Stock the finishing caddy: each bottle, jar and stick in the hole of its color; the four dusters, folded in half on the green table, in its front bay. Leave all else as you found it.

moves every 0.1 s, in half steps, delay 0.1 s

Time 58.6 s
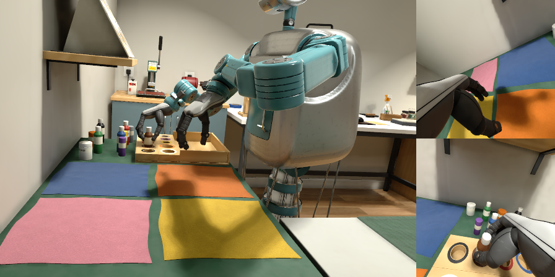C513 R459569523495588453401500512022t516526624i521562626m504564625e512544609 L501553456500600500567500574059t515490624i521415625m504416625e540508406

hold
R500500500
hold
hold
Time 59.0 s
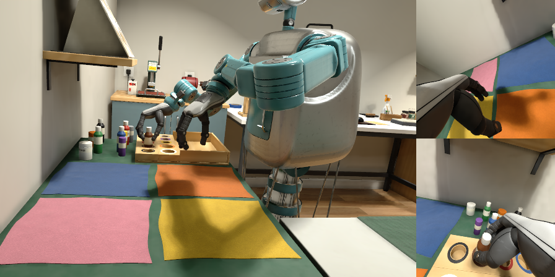C513 R459568523495588453401501512022t516526624i521562626m504564625e512544609 L500553456500600500567500574059t515490624i521415625m504416625e540508406

hold
Rt500512497m501496498
R499500502t500506499i500496499m500498499
Rt500499500i500501500m499500500
Rm500501500
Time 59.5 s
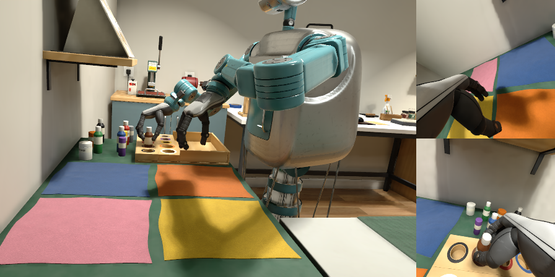C513 R459568523495588453401501512023t516525625i521562626m504564625e512544609 L500553456500600500567500574059t515490624i521415625m504416625e540508406

Rt500499500i500502500m500502500
Rt500498500i500502500m500503500
Rt500496500i500504500m500504500
Rt500492500i500512500m500509500
Rt499491500i500514500m501511500
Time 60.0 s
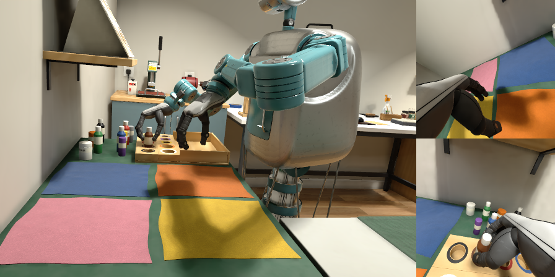C513 R459568523495588453401501512029t516522625i521565626m503568625e512544610 L500553456500600500567500574059t515490624i521415625m504416625e540508406

Rt499494500i500510499
Rt499499500
Rm500501500
hold
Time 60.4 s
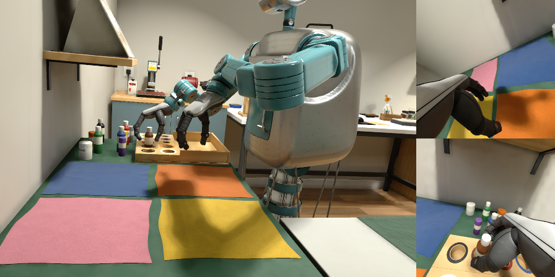C513 R459568524495588453401501512048t515515625i521578625m504578625e512544610 L500553456500600500567500574059t515490624i521415625m504416625e540508406

hold
R502492501
R502480504t500499500
R500462507499500502500
R498448513496500502500i500501500m500501500
